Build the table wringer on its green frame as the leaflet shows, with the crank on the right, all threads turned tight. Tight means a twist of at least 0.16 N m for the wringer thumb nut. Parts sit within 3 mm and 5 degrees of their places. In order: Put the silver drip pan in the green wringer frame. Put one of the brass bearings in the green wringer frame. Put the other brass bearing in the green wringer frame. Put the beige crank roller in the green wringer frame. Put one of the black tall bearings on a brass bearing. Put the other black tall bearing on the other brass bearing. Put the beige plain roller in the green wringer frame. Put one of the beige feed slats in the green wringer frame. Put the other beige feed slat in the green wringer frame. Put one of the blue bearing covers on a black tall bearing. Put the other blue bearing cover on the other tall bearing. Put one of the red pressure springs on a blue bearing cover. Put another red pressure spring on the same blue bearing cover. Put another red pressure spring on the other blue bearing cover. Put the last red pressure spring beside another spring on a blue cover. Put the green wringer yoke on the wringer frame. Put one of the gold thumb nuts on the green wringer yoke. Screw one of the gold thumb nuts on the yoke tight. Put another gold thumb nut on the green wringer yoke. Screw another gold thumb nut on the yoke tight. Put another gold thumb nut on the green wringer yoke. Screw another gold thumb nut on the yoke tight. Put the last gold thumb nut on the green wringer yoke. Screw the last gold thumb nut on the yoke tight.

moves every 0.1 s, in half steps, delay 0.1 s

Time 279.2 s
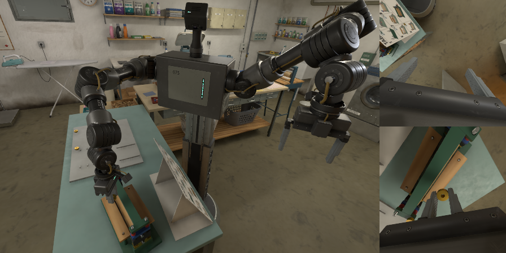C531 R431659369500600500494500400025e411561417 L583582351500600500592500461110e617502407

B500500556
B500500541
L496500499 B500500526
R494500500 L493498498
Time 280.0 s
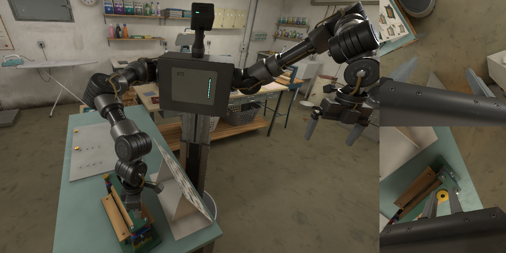C531 R459659354500600500515500401025e427561399 L611581368500600500598500481110e632502428

hold
R516498499
R530500495
R534506496500502500500
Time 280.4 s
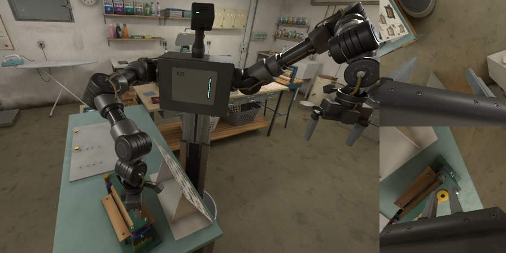C531 R459659354500600500515500401025e428561399 L611582368500600500598500481110e632502427

R530512495
R520518498
R510520499
hold
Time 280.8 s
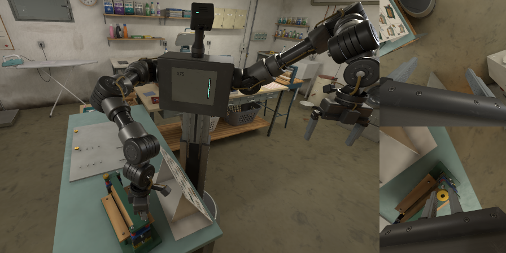C531 R465661354500600500514500401025e433563398 L611581368500600500598500481110e632502427

R500506500
hold
hold
hold
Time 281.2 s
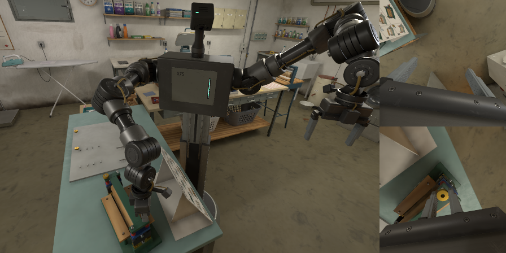C531 R465663353500600500514500401025e434565398 L611581368500600500598500481110e632502427

R498504501
R498508501
R496514501
R498514501
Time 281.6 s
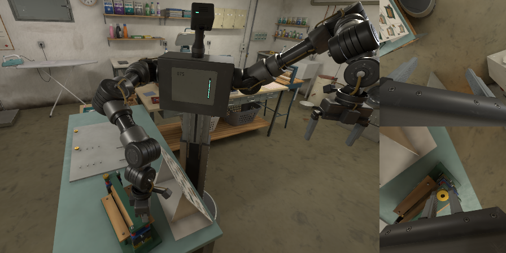C531 R465664354500600500514500401025e434565398 L611582368500600500598500481110e632502427

R500514500
R500514500
hold
hold
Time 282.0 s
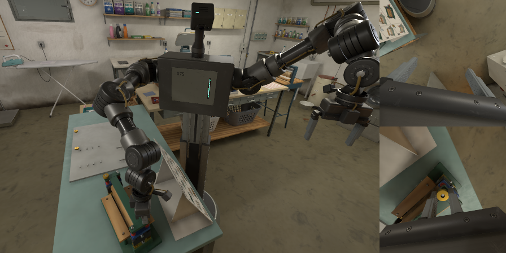C531 R465667354500600500514500401025e435567398 L611581368500600500598500481110e632502427

hold
R498502501500548500500
R498502499500596500500
R498502499500624500500
R498502499500630500500
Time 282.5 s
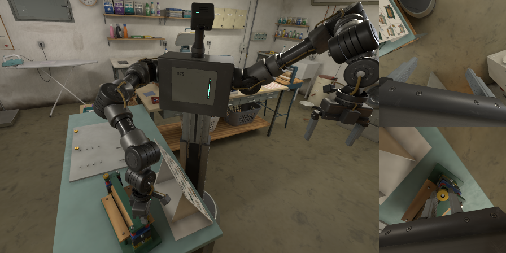C531 R465667353500600500485500401025e434569398 L611582368500600500598500481110e632502427

R498502499500630500500
R498502501500628500500e493520504
R498504501500630500500e495510504
R498504501500630500500e498506501
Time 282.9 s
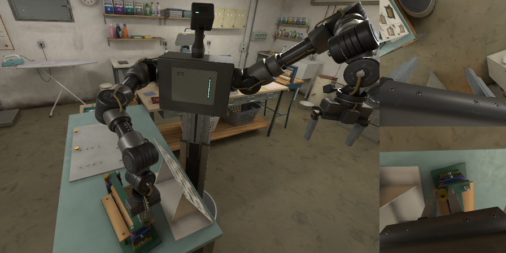C531 R465667353500600500415500448025e432575399 L611581368500600500598500481110e632502427

R498504501500630500500e501504498
R498504501500628500500e500500500
R498504501500628500500e500500500
R498504501500628500500e500502500
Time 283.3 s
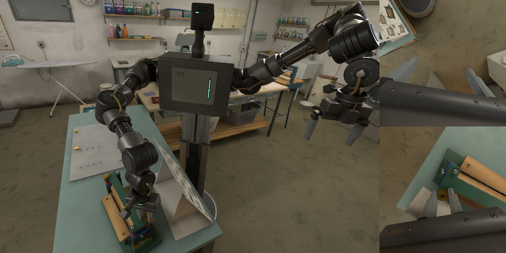C531 R465667353500600500405500531025e432575399 L611581368500600500598500481110e632502427

R498504501500628500500e501504498
R498504501500630500500e501500498
R498504501500628500500e501502498
R498504501500628500500e501504498
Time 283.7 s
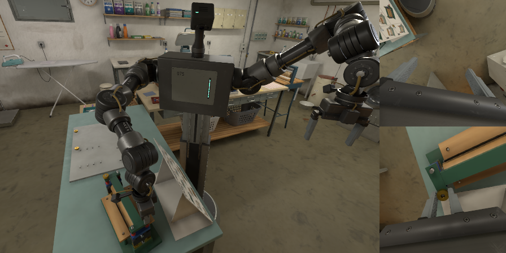C531 R465667353500600500463500593025e432575399 L611582368500600500598500481110e632502427

R500504500500628500500e502504499
R500504500500628500500e502502499
R500504500500630500500e502502499
R500504500500628500500e500504500
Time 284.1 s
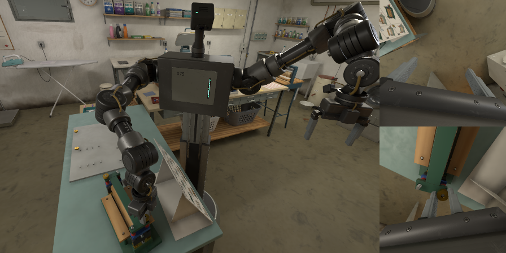C531 R465667354500600500547500588025e432575399 L611581368500600500598500481110e632502427

R500504500500628500500e500502500
R500504500500628500500e500502500
R500504500500628500500e499506502
R499504498500620500510
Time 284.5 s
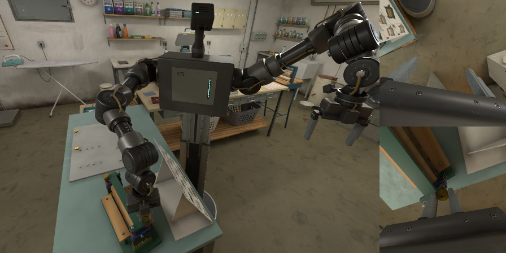C531 R465667354500600500598500521025e432575399 L611581368500600500598500481110e632502427

R499502498500580500506
R498502499500530500500
R500500500500460500500
R500500500500406500500
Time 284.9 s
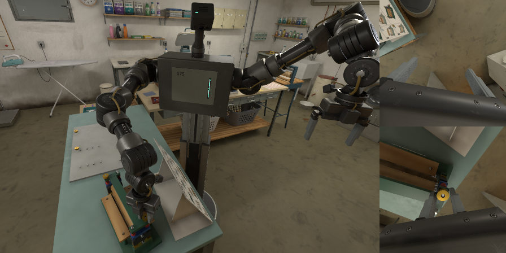C531 R465668353500600500594500466031e432578399 L611581368500600500598500481110e632502427

R502498499500374500500e508468498
R501500502500368500500
R500498500500368500500
R498500501500370500500e509468495
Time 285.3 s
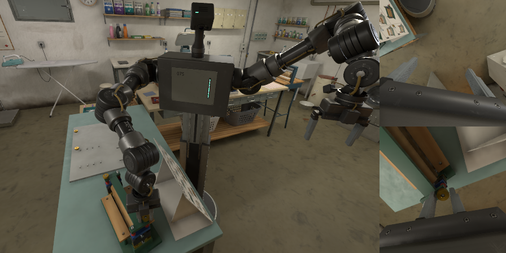C531 R465668353499600500593501538031e433573399 L611581368500600500598500481110e632502427

R500500500500368500500
R498498501500370500500
R501498502500370500500e504486499
R498498501500370500500e499496498
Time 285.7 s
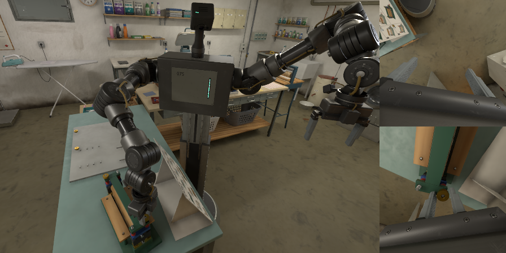C531 R465668353500600500529500596031e435567398 L611582368500600500598500481110e632502427

R500500500500370500500e499502498
R498500499500368500500e502496499
R500502500500368500500e501500498
R500500500500370500500e498504501
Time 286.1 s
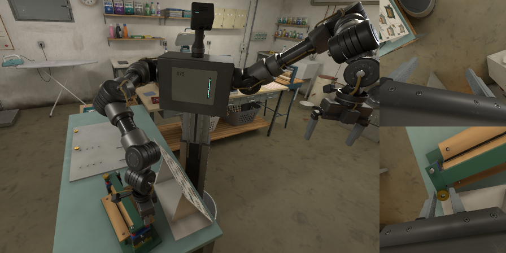C531 R465668353500600500444500583031e435566398 L611581368500600500598500481110e632502427

R501500502500370500500e498502499
R498500501500370500500e498502501
R500498500500368500500e501498498
R500500500500370500500e502498499
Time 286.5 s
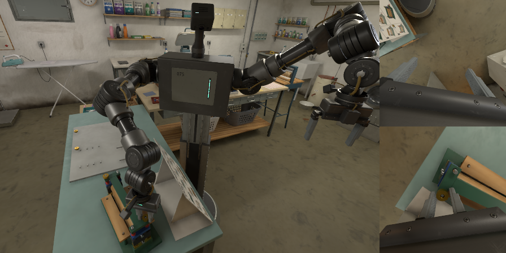C531 R465668354500600500400500509031e435566398 L611581368500600500598500481110e632502427

R500500500500370500500e501498498
R500500500500368500500e500500500
R500498500499368498500e496500499
R501500502499370498500e498502501 Le500500500
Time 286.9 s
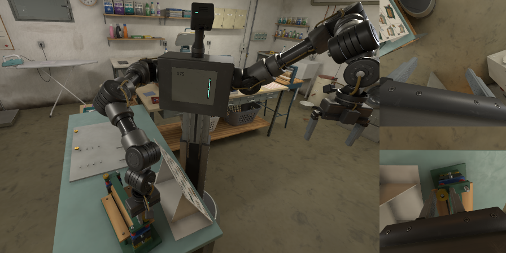C531 R465668353499600500430499428031e435566398 L611582368500600500598500481110e632502427

R498500501500370500500e498504499
R499502502500378500479
R499496498500416500500
R500500500500462500500
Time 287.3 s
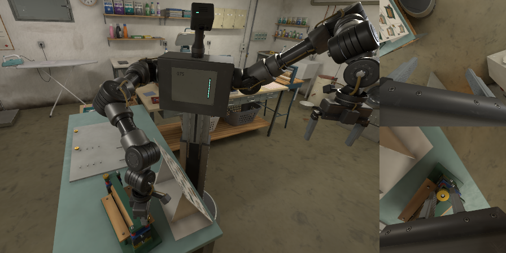C531 R465668353500600500511500401031e435566398 L611581368500600500598500481110e632502427

hold
hold
hold
hold
R501500502500550500500
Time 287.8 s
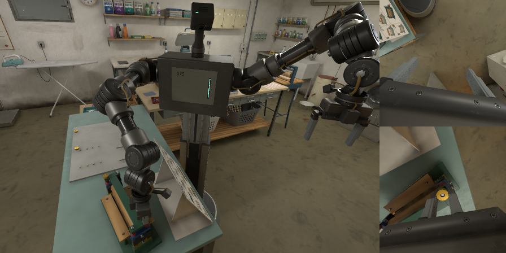C531 R465667353500600500527500404024e436565398 L611581368500600500598500481110e632502427

R502500501500598500500
R502500499500626500500
R502500499500630500500
R502500499500630500500
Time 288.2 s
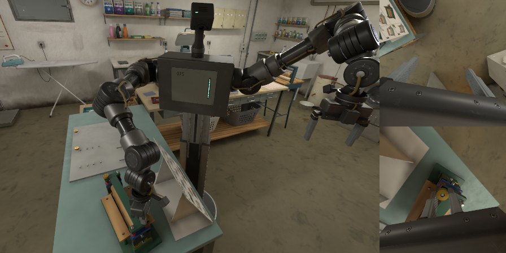C531 R465667354500600500476500403024e434568398 L611581368500600500598500481110e632502427

R501500498500632500500
R501500498500632500500
R499500498499630498500e492518500
R499500498498630499500e494504500
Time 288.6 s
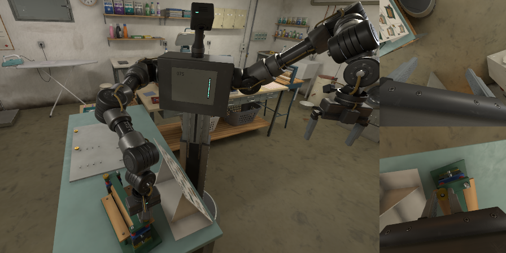C531 R465667354499600500410500457024e433575399 L611581368500600500598500481110e632502427

R499502498500630500500e500498500
R499502496500630500500e501502502
R499502496500630500500e499504502
R497502497500630500500e501500498
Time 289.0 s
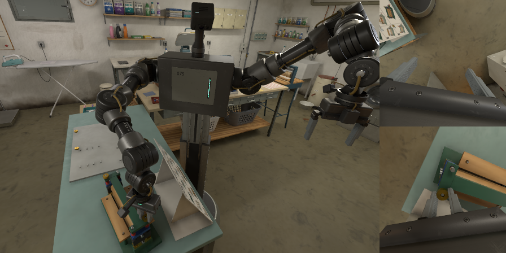C531 R465668354500600500409500542024e432575399 L611582368500600500598500481110e632502427

R497502497500630500500e501498498
R498502499501630502500e502502501
R496502499501630502500e501500502
R496502499500632500500e499498498
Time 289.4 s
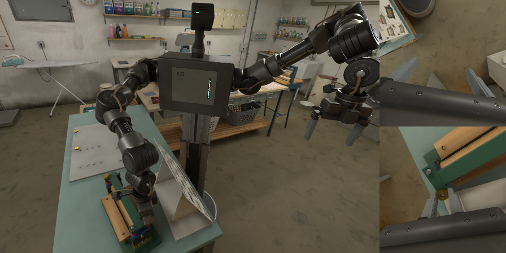C531 R466668354500600500464500593024e432575399 L611581368500600500598500481110e632502427

R496502499500632500500e499502498
R496502501500630500500e499502498
R496502501500630500500e499502498
R496502501502630499500e500502500
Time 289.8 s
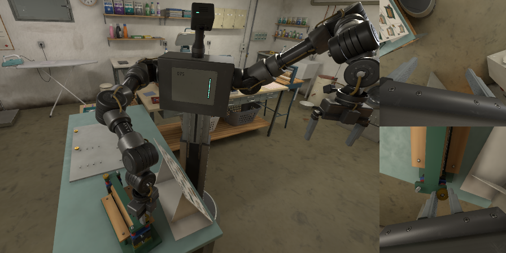C531 R465668353500600500550500587024e432575399 L611582368500600500598500481110e632502427

R496502501502628499500e500502500
R497502503502630499500
R499502502500622500510e498514501
R499502502502584499507
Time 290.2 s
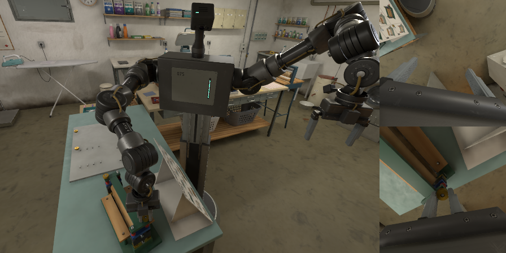C531 R465668353500600500598500518024e432576399 L611582368500600500598500481110e632502427

R499502502502530499500
R501500502500460500500
R502498501500406500500
R500498500500376500500
